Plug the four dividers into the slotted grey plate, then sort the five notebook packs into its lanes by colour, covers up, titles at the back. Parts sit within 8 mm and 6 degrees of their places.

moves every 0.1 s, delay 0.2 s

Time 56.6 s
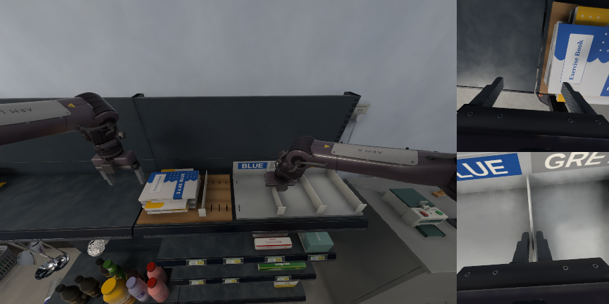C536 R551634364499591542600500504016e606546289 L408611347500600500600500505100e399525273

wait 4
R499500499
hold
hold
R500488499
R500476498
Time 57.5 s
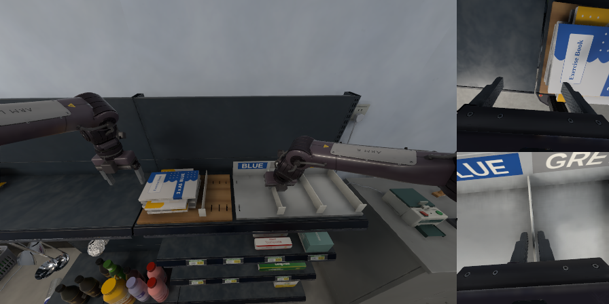C536 R550635364499591542600500504016e605546289 L408611347500600500600500505100e399525273

R496470498
R489471498500500500497
R471481497
R453492497e466491522
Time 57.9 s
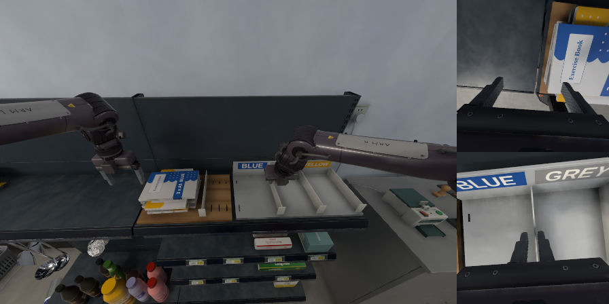C536 R549625364498591542600500504016e605543288 L408611347500600500600500505100e399525273

R443498497e456493526
R439499497e453497524
R438500496e449500522
R439499496e446500518
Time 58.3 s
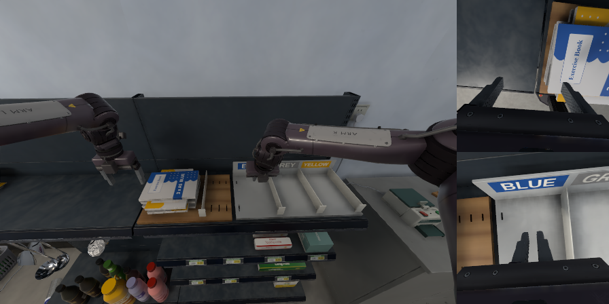C536 R524621363499591542600500504013e588539298 L408611347500600500600500505100e399525273

R439499495
R440500495
R443500496
R448500497
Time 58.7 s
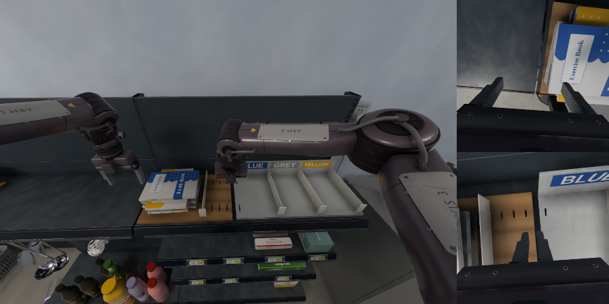C536 R497621361499591542600500504013e563539304 L408611347500600500600500505100e399525273

R460499497
R473499497
R488499498
hold
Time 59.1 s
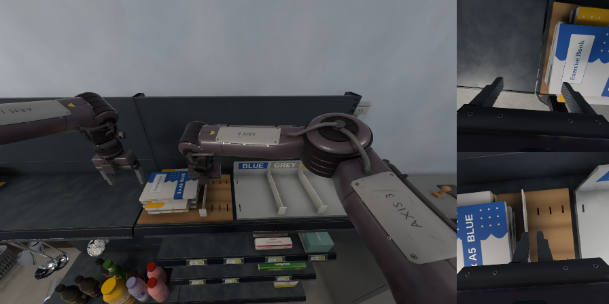C536 R478622360499591542600499504013e546542304 L408611347500600500600500505100e400525273

hold
hold
hold
hold
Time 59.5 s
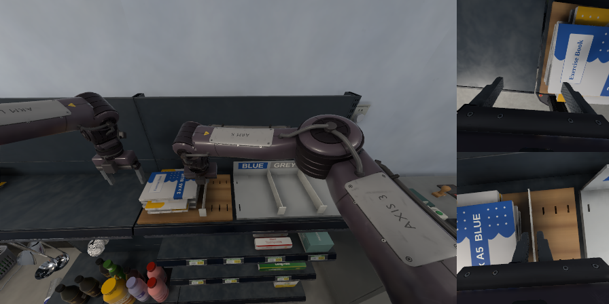C536 R477621360499591542600500504013e545542304 L408611347500600500600500505100e400525273

R501508500
R501516502
R501519502
R502519500
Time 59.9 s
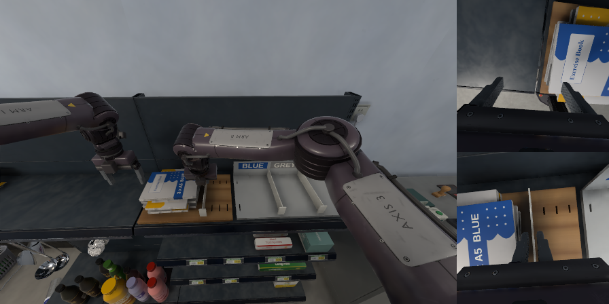C536 R477625361499591542600500504013e544544304 L408611347500600500600500505100e400525273

R501519498
R501515498
R501508498
hold
